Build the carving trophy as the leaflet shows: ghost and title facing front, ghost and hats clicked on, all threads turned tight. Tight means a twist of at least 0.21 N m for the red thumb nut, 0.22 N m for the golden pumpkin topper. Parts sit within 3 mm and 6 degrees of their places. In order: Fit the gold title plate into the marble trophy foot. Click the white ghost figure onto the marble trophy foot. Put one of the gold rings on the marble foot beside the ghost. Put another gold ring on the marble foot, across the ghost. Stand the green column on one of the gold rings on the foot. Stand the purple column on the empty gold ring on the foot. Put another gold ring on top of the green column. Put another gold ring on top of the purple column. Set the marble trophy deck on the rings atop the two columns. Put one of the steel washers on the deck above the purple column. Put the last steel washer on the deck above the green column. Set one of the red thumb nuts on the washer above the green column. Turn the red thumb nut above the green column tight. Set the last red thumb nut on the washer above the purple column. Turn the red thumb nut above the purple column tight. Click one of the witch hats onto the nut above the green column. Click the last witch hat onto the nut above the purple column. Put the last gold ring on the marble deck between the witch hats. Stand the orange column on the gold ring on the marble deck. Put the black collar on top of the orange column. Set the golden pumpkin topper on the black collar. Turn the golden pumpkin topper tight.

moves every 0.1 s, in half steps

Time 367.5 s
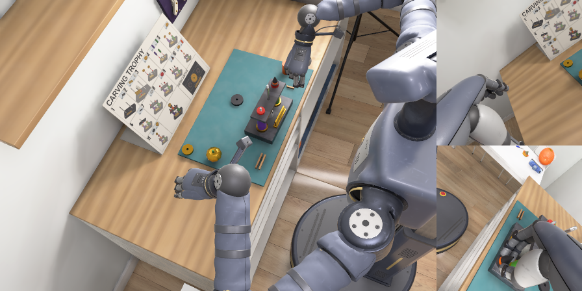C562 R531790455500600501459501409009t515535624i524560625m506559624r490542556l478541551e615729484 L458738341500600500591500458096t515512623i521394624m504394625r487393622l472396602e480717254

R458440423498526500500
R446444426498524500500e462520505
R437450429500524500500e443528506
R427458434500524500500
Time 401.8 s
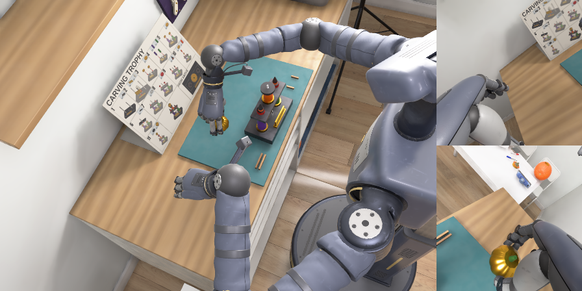C562 R465776415499600500482500402047t515516624i524578625m507578625r490541557l478541552e540739463 L458738341500600500591500458096t515512623i521394624m504394625r487393622l472396602e480717254

R572448552500488498500t501516498r500501499e552478552
R574452552498488498500e556478550
R576456554498488498500
R578460556500488498500r500502499
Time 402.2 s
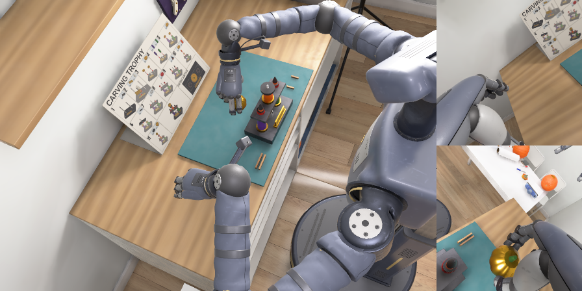C562 R480766426499600500490500400047t515516624i524578625m506578625r490542556l478541551e552735474 L458738341500600500591500458096t515512623i521394624m504394625r487393622l472396602e479717254

R578464556500488498500
R578472556500488498500
R576480556500488500500
R561492545498490500500
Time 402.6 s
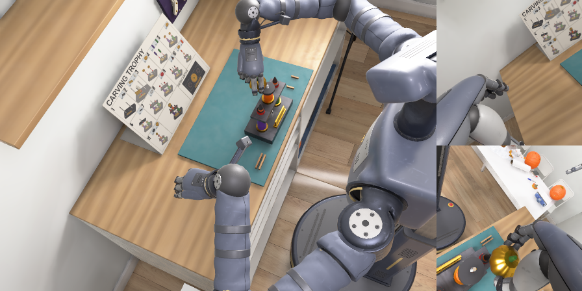C562 R497759438499600501499501400047t515516624i524578625m506578625r490543556l478541551e566733481 L458738341500600500591500458096t515512623i521394624m504394625r487393622l472396602e480717254

R540506529498492498500
R519510513500494498500
R506506504
hold
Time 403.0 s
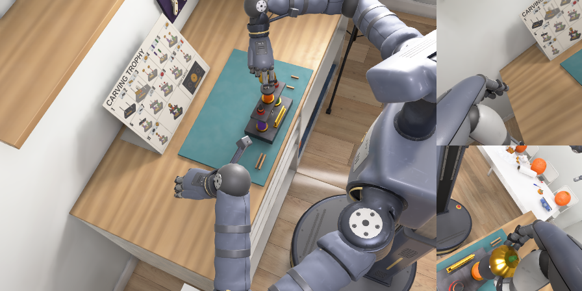C562 R503760442499600500504500400047t515516624i524578625m506578625r490543556l478541551e571733483 L458738341500600500591500458096t515512623i521394624m504394625r487393622l472396602e479717254

R500500500
hold
R500506500502500498500
R500516498502500496500
